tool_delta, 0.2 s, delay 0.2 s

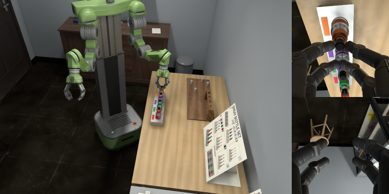R -420 965 1120, -2 87 -50, 100 0 -4, 40, tips 18 -28 146, 18 28 147, -18 28 146, -18 -28 146. L 142 1109 1430, -3 98 -17, 97 -1 -23, 14, tips 18 14 146, 18 -16 146, -18 -9 146, -18 7 146. Base. Camera 1254, 1 65 76, 100 -2 0

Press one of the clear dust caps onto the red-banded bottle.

R500500500500500500501i500500500m500500500r500500500 L500500500500500500517t500508500i500493500m500487500r500515500 B500500500
